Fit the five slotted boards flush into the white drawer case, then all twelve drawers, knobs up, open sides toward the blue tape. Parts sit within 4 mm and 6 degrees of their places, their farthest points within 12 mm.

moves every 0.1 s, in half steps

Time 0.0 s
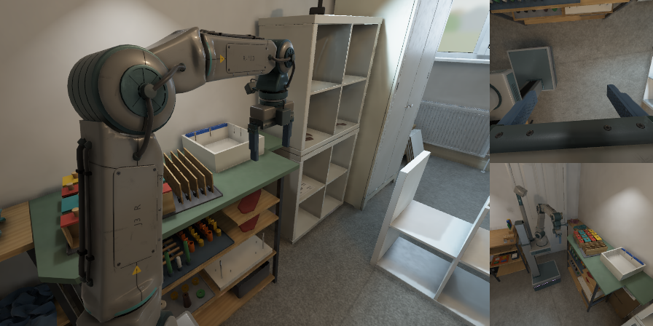C528 R513570402500600500575500567110e460515333

hold
R500496500
R500484500e500484500
R500470500e500468500
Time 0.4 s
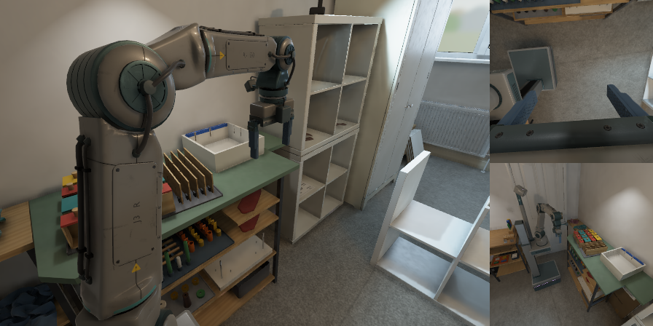C528 R513569402500600500575500567110e460514333

R500458500e500458500
R500450500e500458500
R500448500e500458500
R500454500e500458500
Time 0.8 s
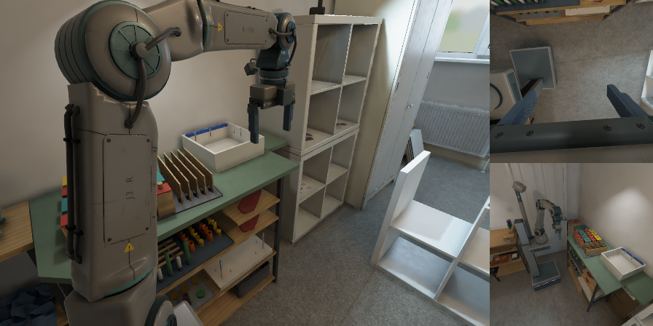C528 R513557402500600500575500566110e460505333

R500458500e500458500
R500460500e500458500
R500458500e500458500
R500458500e500458500
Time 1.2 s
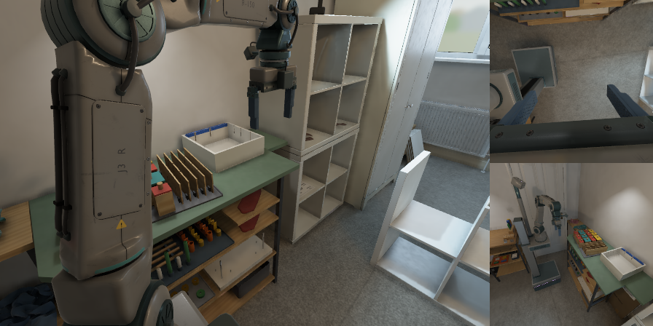C528 R513549402500600500575500567110e460496333

R500460500e500458500
R500460500e500458500
R500466500e500458500
R500478500e500466500
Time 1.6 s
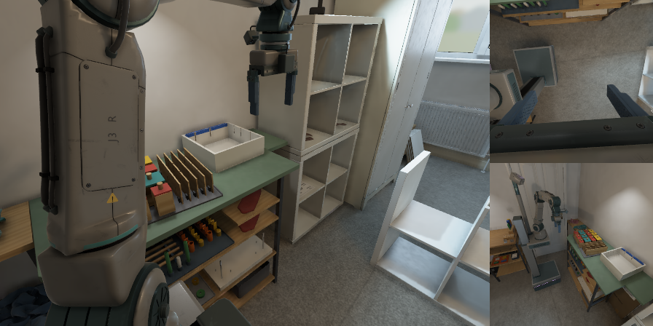C528 R513540402500600500575500566110e460487333

hold
hold
hold
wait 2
B500500499
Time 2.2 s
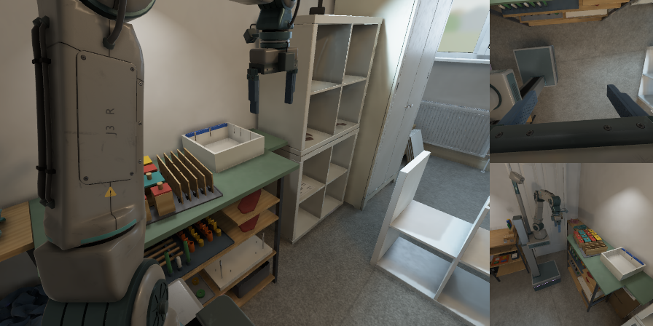C528 R513540402500600500575500567110e460485333

B500500494
B499500487
B498500478
R502500499 B498500470
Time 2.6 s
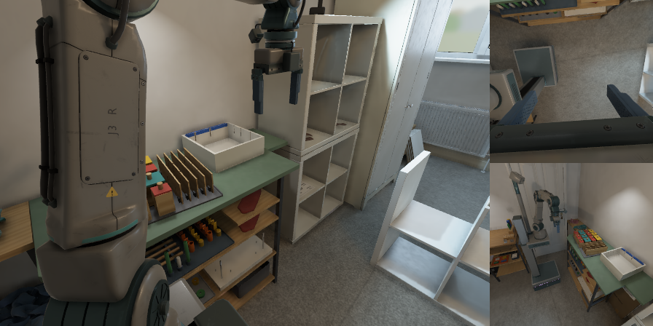C528 R517540400500600500577500564110e462485332

B498500462
R502500499 B497500455
B496500449
B496500443
